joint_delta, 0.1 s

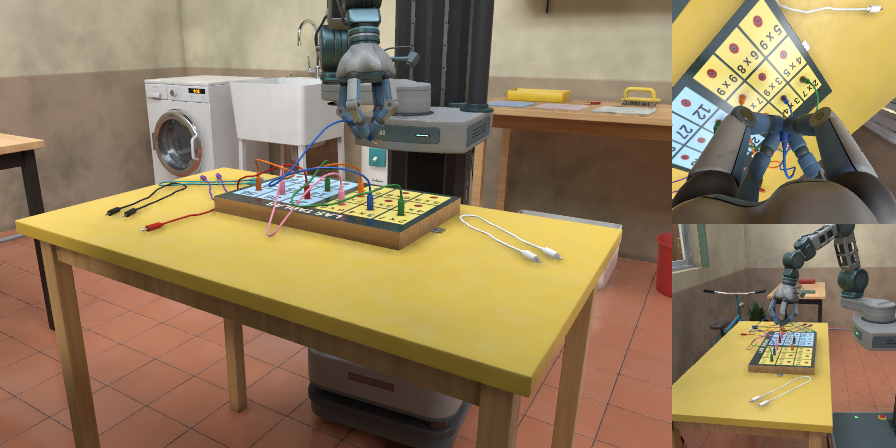R joints 53 -85 13 112 -2 39 37, 507 100 180, 21 16 -97, 98 -8 20, 11, tips 0 -12 153, 9 0 152, 0 18 156, -17 0 156. Torso joints 573. Base. Camera 1515 556 349, -84 -44 -31, -46 89 -1

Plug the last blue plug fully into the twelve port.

R548458446580497456312489t500503499i494500497m500485492r514500492 B500500500
